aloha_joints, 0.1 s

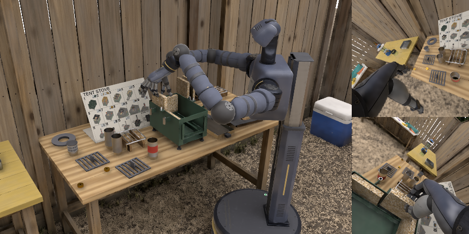R joints 82 45 -75 93 87 -59 4, 605 -138 987, -1 10 -99, 73 68 7, 15, tips 15 32 124, 21 62 125, 4 61 125, -12 60 121, -28 60 109. L joints 98 51 -61 97 73 -98 40, 567 273 1173, 0 0 -100, -100 0 0, 96, tips 15 12 123, 21 -106 124, 4 -106 125, -13 -107 122, -28 -104 102. Torso joints 651. Base. Camera 383 1766 1836, 6 -89 -46, -100 -7 1
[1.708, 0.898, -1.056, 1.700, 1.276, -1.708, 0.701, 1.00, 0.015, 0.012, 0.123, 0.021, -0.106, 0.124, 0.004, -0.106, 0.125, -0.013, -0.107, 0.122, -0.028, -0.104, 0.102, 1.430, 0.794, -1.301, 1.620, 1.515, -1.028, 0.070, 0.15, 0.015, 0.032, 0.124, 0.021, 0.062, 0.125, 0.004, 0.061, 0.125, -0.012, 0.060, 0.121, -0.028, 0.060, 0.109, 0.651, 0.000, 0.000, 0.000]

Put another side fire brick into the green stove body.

[1.707, 0.899, -1.056, 1.701, 1.276, -1.707, 0.702, 1.00, 0.015, 0.012, 0.123, 0.021, -0.106, 0.124, 0.004, -0.106, 0.125, -0.013, -0.107, 0.122, -0.028, -0.104, 0.102, 1.400, 0.803, -1.317, 1.624, 1.507, -0.979, 0.060, 0.00, 0.014, 0.052, 0.117, 0.020, 0.050, 0.121, 0.004, 0.057, 0.123, -0.012, 0.056, 0.120, -0.028, 0.060, 0.109, 0.651, 0.000, 0.000, 0.000]
